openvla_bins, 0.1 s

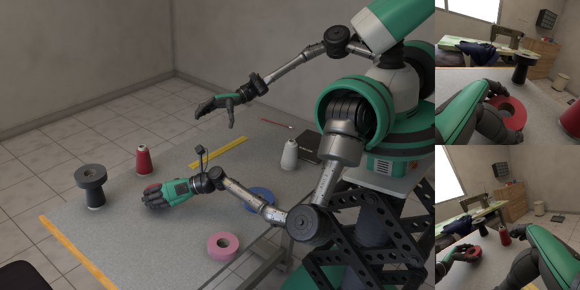R -13 -87 1414, -35 88 -33, -94 -32 15, 96, tips 15 -17 120, 21 110 121, 4 111 123, -12 112 119, -28 110 99. L -193 150 1296, -59 22 78, 76 -19 63, 78, tips 16 -1 125, 21 -89 126, 3 -99 125, -13 -97 122, -27 -90 109. Camera 1615, 1 -85 -53

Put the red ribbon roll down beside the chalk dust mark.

128 128 128 128 128 128 255 128 128 128 128 128 128 128 128 128 128 128 128 128 128 128 137 119 132 128 132 131 168 128 128 128 128 128 128 128 128 128 128 128 128 128 128 128
